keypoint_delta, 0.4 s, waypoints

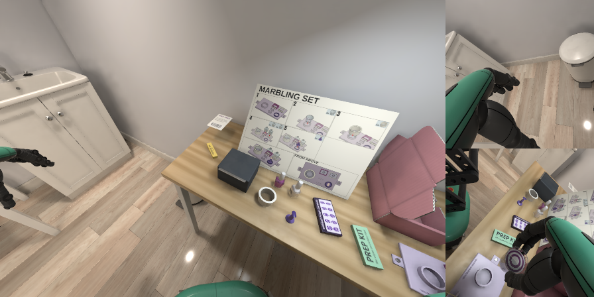R 506 307 34, 0 100 1, -91 -1 42, 35, tips 16 20 125, 24 71 125, 6 70 125, -10 43 56, -22 42 51. L -479 331 207, 0 100 0, 10 0 -100, 96, tips 15 12 123, 21 -106 124, 4 -106 125, -13 -107 122, -28 -104 102. Base. Head -6 33. Camera 480, 1 70 71, 100 -2 0

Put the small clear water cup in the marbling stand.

R503573498491499517510499481t501509498i499496500m500496499r500500500l501499500 L500499500 B500500500
